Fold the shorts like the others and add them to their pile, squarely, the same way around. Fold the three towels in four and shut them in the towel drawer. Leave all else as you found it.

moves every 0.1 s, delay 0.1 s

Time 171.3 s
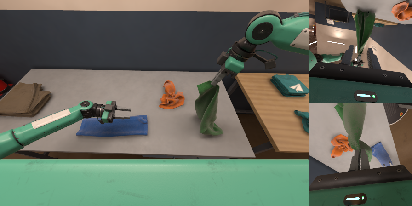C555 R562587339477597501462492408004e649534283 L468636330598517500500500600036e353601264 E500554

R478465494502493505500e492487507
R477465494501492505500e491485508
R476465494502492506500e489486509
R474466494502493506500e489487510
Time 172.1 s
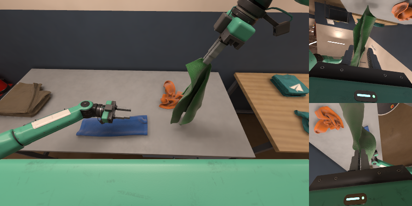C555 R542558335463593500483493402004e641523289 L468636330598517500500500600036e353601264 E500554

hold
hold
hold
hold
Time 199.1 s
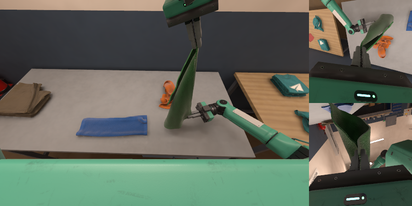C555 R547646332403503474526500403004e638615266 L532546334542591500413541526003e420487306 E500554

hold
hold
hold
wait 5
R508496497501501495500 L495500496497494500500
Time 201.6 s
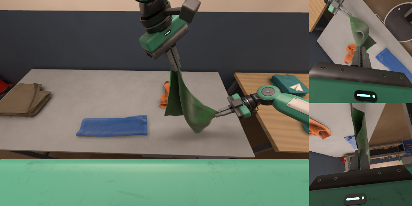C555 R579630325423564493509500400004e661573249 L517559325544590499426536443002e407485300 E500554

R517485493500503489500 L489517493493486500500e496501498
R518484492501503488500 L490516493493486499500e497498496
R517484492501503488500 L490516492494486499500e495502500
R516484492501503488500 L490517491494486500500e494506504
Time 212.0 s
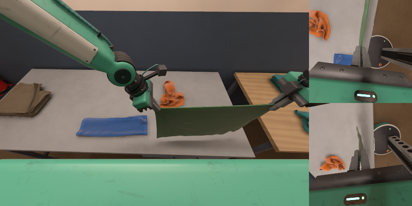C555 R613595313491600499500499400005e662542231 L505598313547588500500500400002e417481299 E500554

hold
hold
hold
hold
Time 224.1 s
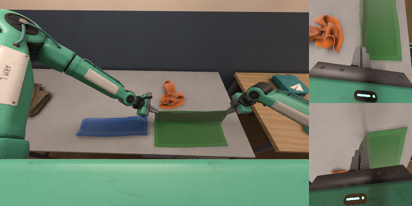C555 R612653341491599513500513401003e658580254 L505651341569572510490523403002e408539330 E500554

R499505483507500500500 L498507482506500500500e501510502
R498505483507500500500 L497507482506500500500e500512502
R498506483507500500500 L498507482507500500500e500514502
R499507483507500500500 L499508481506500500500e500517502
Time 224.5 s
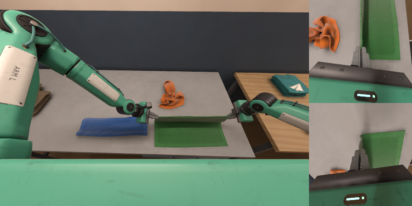C555 R612656334491597524500524403003e662570246 L505654333569571517490533406002e412541332 E500554

R500509484507500500500 L500510481506500500500e500517503
R500509485507500500500 L499510483506500500500e499520502
R499510484507500500500 L499511483506500500500e499521502
R499509485507500500500 L499510483506500500500e500523501
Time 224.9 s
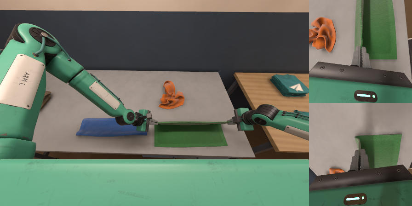C555 R612661327491594533500534406003e662563242 L505659326568569523490541409002e411550333 E500554

R499510485507500500500 L499510482506500500500e501523501
R499511485507500500500e500496498 L499511483506500500500e500524500
R499510484507500500500 L499512483505500500500
R499510485506500500500 L499511484505500500500e500524499
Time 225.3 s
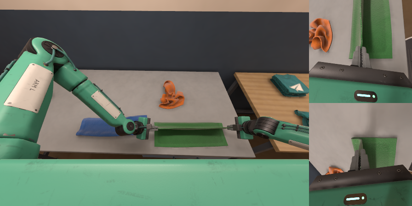C555 R612664322491591541500542409003e663559241 L505663320568567528490547412002e412556333 E500554

R500510485506500500500 L499511484505500500500e499525498
R499511485506500500500 L499512484505500499500
R499511485506500500500 L499513484505500499500
R499511485506500499500 L499512484505500500500e500526496
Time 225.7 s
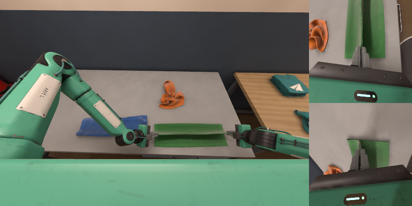C555 R612671315491586550500550413003e663558240 L505670312569565534490554416002e412571332 E500554

R499511485506500499500 L499512484504500500500e494529493
R499511485506500500500 L499513484504500500500e488533489
R499511486507500500500 L499513485505500500500e487536486
R499512486507500500500 L499513485505500500500e485534485
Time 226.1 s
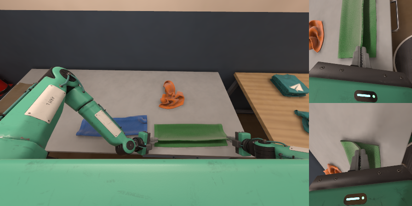C555 R612676309491582557500557418003e663560239 L505675306568563538490559420002e408584328 E500554

R499512487506500500500 L499513486504500499500e487532484
R499506492 L499508491e492519490
L499502496501500500500e497507496
R500499499
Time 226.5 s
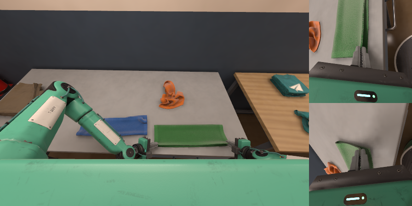C555 R612679306491579561500561421003e663563239 L505679303568561540491562422002e404593324 E500554

hold
hold
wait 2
R499499499501500500521 L499500500500500500521
hold
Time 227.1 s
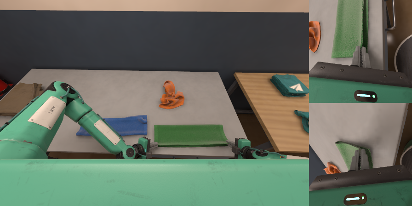C555 R612679306491579561500561421003e663563239 L505679303568561540490562422002e404593324 E500554

R499499499500500500500 L500499499
hold
hold
hold
R513489494498500499500 L484492494498501500500e477494493
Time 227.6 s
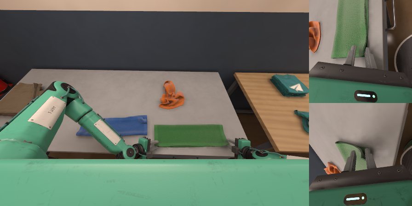C555 R612680306491578561500562421024e663563239 L505679303568561540490562422023e404593324 E500554

R525480489496500500500 L470484490496501499500e462485489
R521476490494498503500 L471480493494500498500e464477492
R510477495492496507500 L481482497493500498500
R506479501491495511500 L488484503492500498500
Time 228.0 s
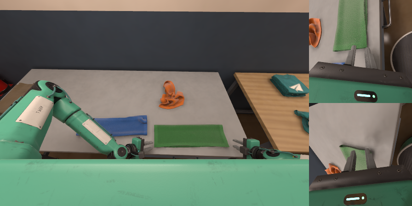C555 R619673303489582557500557418024e663550239 L496674300569563536490558419023e393588321 E500554

R504480505490494513500 L490485506492500498500
R501479508490494513500 L492485510491500497500
R499478510491494513500 L492486514491500497500
R498478514491494514500 L493487519492500497500
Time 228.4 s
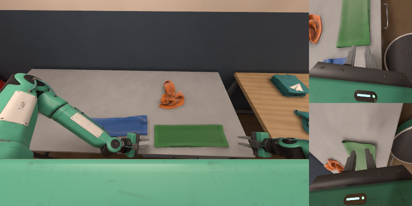C555 R620663306468585541498543410024e660536242 L491667304572564527492546412023e382575318 E500554

R498479519490493514500 L495488523492500497500
R498481524490493514500e498500521 L497489528491500497500
R498482526491494513500e500509517 L498490530492500498500
R498488517495497508500 L499493520495500499500
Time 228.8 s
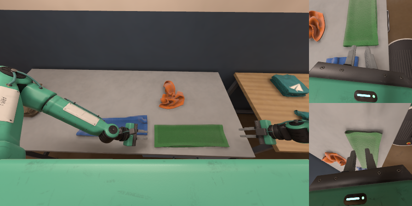C555 R620656313450582527499531405024e660534248 L490662313574564520494536407023e379568317 E500554

R499495505498499503500 L499497506
hold
hold
hold
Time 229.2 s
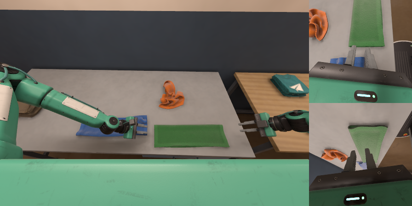C555 R620653318443579521500526403024e660536250 L490661318574565517494532405023e378565316 E500554

R499499499
L500500500
L500500500
hold
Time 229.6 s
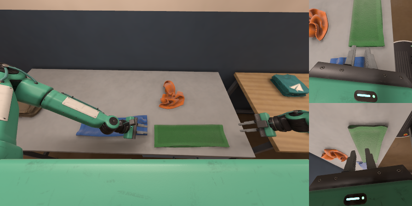C555 R620653318443579521500526403024e660536249 L490661318574565517494532405023e378565316 E500554

hold
hold
Re502506495
Re503509491
Re503510490
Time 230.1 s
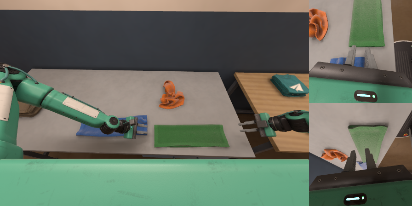C555 R620653318443579521500526403024e660537248 L490661318574565517494532405023e378565316 E500554

Re503511490
hold
R498496503499499502510e503516491 L500500506499500499510
R496489513496499508500e504530492 L500500521495499497500
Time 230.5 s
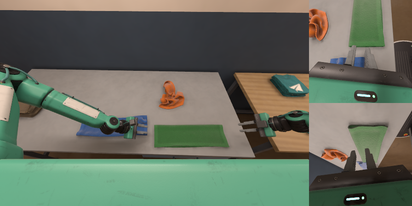C555 R620654318443579521500526403024e661540245 L490661318574565517494532405023e378566317 E500554

R494482522493498513500 L501500534492499496500e499502499
R493481524492498515500 L502500540491499496500
R492483524492498515500 L502502539490500496500
R490484524492498515500 L502502537490500496500e495525492
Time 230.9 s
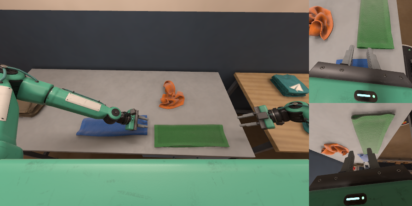C555 R618647326430570513499517401034e663556242 L491661331577562511496523403033e378567316 E500554

R489486524492498515500 L502502536491499496500e497531491
R488488524492498515500 L502503535491499496500e502534493
R486491523493498515500 L504504535492499496500e506536494
R484493524496499516500 L506506535494499496500
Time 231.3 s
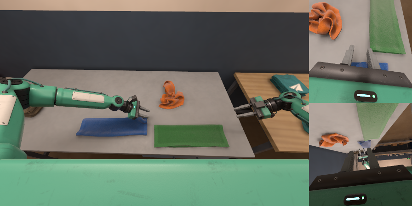C555 R614642336416554503499505400034e658585245 L492663347581559503497508400033e377579313 E500554

R481494524498500516500 L507509535497499496500e517533500
R477495523500500516500 L509513534499499497500e522532502
R474495523500500517500 L512516532499499498500e527531503
R471495523500500517500 L514519532499498497500e532533503
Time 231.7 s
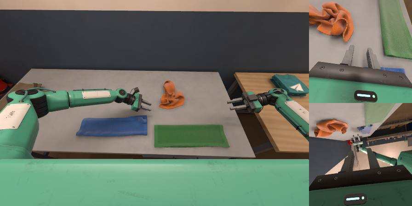C555 R607639347406533500500500400034e650601256 L495667362583555500498502400033e384592312 E500554

R474495520500500514500 L512518526e530528503
R484496510 L506510513500499499500
R495498501 L501501503
R499498497501501500500
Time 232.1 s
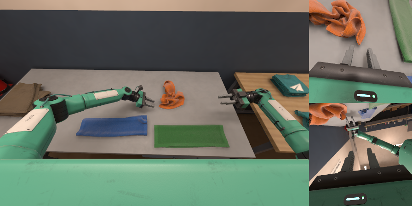C555 R597638355401514499500500400034e642611263 L499674373585553500500500400033e394603313 E500554

hold
hold
hold
hold
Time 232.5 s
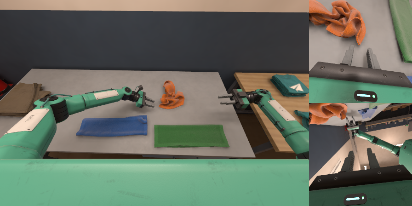C555 R597638355401514500500501400034e643611264 L499674373585553500500500400033e394603313 E500554

L499498499
hold
hold
hold
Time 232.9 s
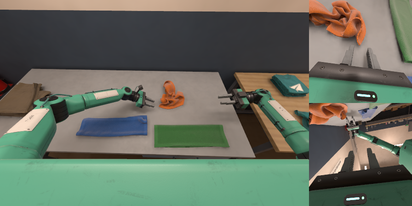C555 R597638355401514500500500400034e643611263 L499674373585553500500500400033e394603313 E500554

L506502500500500500496
L514505501
L517507500
L516507501
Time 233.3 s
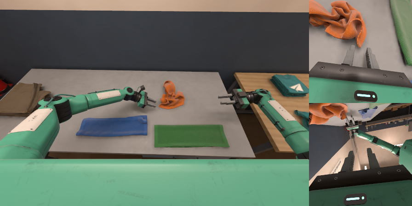C555 R597638355401514500500500400034e643611263 L503675374585553500500500400029e397604314 E500554

L516507501
L516507500
L516507500
L514507500
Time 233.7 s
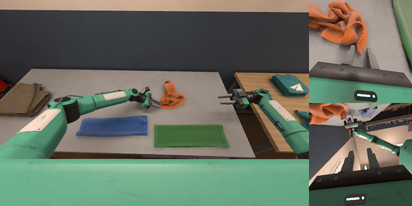C555 R597638355401514500500500400034e643611263 L511679374585553500500500400029e406608316 E500554

L509504500
hold
hold
hold
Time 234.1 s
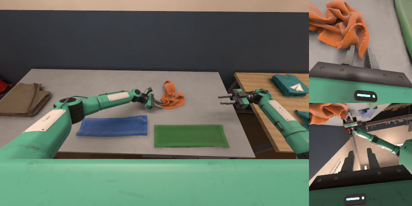C555 R597638355401514500500500400034e642611263 L514681375585553500500500400029e408609316 E500554

hold
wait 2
L499498498
hold
hold
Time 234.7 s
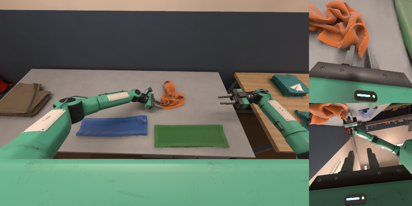C555 R597638355401514500500500400034e642611263 L514681374585553500500500400029e408609316 E500554

hold
L500499499500501500470
hold
hold
hold
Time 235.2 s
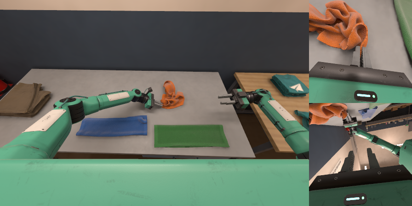C555 R597638355401514500500500400034e642611263 L514681374585553500499500400003e408609316 E500554

hold
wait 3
L501485501502501501500
L503470503504502503500e496474514
L505463504504502504500
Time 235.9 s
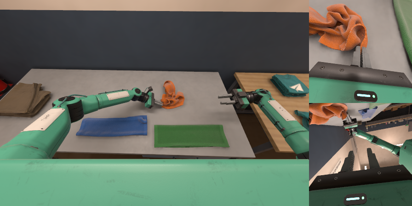C555 R597638355401514500500500400034e643611263 L515675375584555500498503400003e407604319 E500554

L505464504504503504500
L504465503504503504500
L504464502504503504500
L505464501504503504500
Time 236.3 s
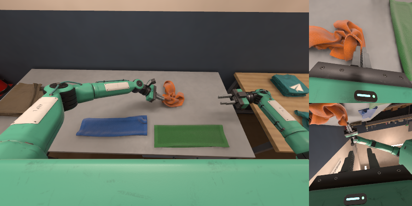C555 R597638355401514500500500400034e642611263 L517662377581559500495508400003e405594323 E500554

L505465501504503504500e503466512
L505465500505504504500
L505464499506505504500
L504464499507507504500
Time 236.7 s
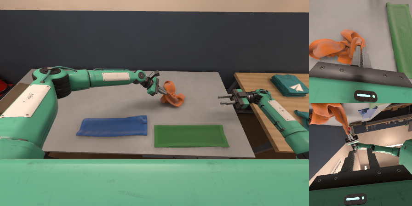C555 R597638355401514500500500400034e642611263 L520645377576565500488515402003e405575329 E500554

L504464498508509504500
L505464497508509504500
L505464496508509504500e505471504
L505464496508509503500e506472504
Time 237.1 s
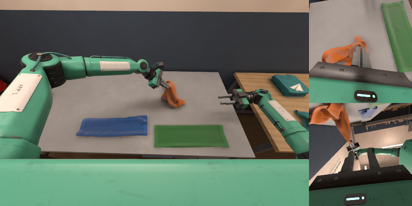C555 R597638355401514500500500400034e642611263 L522632377573569499476524406003e406566330 E500554

L505464496509509503500
L505465495509509504500
L504463495509509504500
L504465494508510504500
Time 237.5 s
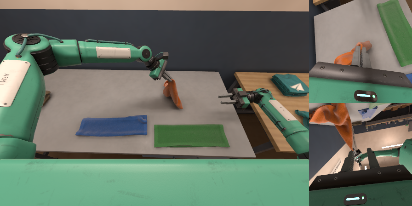C555 R597637355401514500500500400034e643610263 L524616375568573499463534414003e408552331 E500554

L504464494508509504500e509476501
L504464494509509504500e509473500
L503464494509509504500
L502465494508510504500
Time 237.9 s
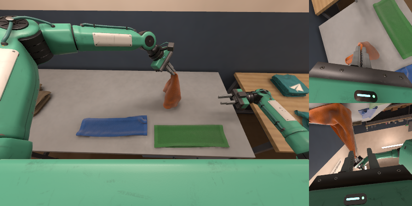C555 R597638355401514500500500400034e642611263 L526602373564577500449542425003e410542331 E500554

L502464494507510503500
L502464494507510503500
L502464493507510503500e507481497
L502464492507511504500
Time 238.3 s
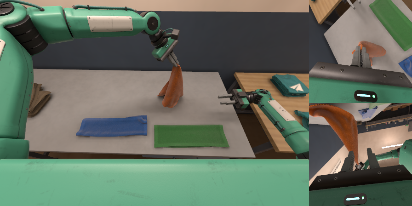C555 R597638355401514500500500400034e642611263 L528585371559581499436546439003e412531329 E500554

L502464491507511504500
L502464491507511503500
L501464492507511503500
L500464492507511504500e509481495
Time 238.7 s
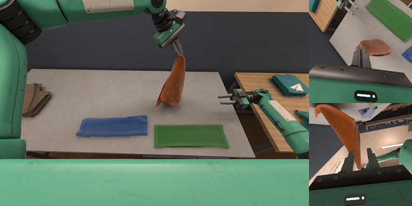C555 R597638355401514500500500400034e642611263 L529572368555584499426548454003e414525328 E500554

L500464491508510504500e510479494
L500464491507510503500e509483495
L500464491506510503500e509486496
L499464492506510503500e509486496
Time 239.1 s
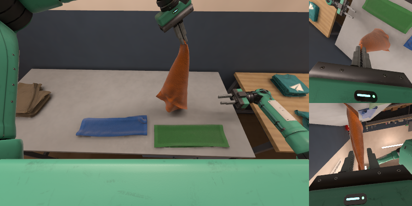C555 R597638355401514500500500400034e642611263 L529556365550587500417548470002e417517326 E500554

L499467493505510502500e509487495
L499479495503506501500e507492497
L499492497e504499500
hold
